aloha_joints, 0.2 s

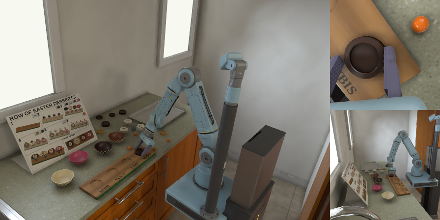R joints 5 24 13 134 71 30 34, 453 140 34, 20 54 -82, 94 -33 1, 61. Torso joints 510. Base. Camera -422 1034 884, 56 -71 -43, -76 -64 7
[0.089, 0.426, 0.231, 2.337, 1.235, 0.523, 0.600, 0.84, 0.510, 0.000, 0.000, 0.000]

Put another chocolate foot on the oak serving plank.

[0.086, 0.420, 0.225, 2.330, 1.209, 0.531, 0.624, 0.84, 0.510, 0.000, 0.000, 0.000]
